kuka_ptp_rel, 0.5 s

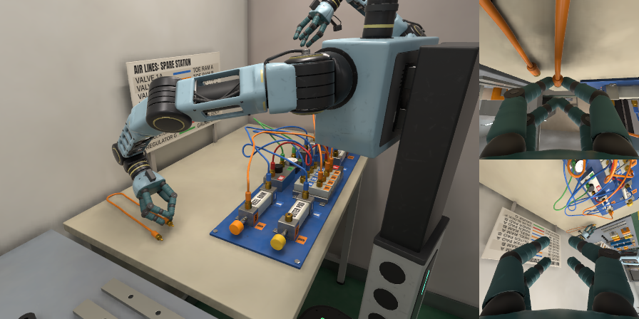R joints 123 80 -80 114 -53 86 77, 398 -229 461, 32 56 -77, -87 50 0, 26, tips 19 -21 131, 19 21 131, -19 21 131, -19 -21 131. L joints 83 39 -129 51 -59 105 -85, 374 388 48, -79 -1 -62, 1 -100 0, 8, tips 19 10 130, 19 -14 131, -19 -7 130, -19 4 130. Torso joints 774. Base. Camera -229 712 495, 65 -64 -40, -71 -71 -2

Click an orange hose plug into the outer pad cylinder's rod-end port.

R: PTP_REL {A1 0.01, A2 0.05, A3 0.01, A4 0.05, A5 0.01, A6 0.00, A7 0.01}
R: GRIP(26.5)
L: PTP_REL {A1 6.82, A2 5.05, A3 0.16, A4 9.16, A5 -0.95, A6 1.65, A7 4.08}
L: GRIP(0.0)
